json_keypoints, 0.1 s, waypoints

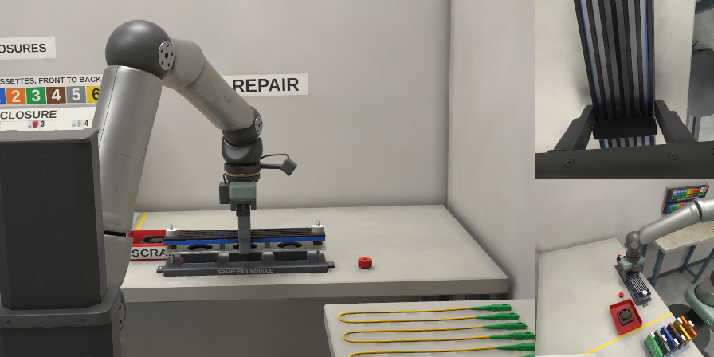R 464 -222 52, 0 0 -100, -100 0 0, 69. Camera -1164 -250 501, 98 -1 -20, -2 -100 -2
{"arm": {"points": [464.3, -222.2, 171.8, 509.0, -222.5, 51.8, 419.6, -222.4, 51.8]}}

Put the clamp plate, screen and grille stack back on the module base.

{"arm": {"points": [464.1, -222.2, 172.6, 510.6, -222.4, 52.7, 417.9, -222.3, 52.5]}}
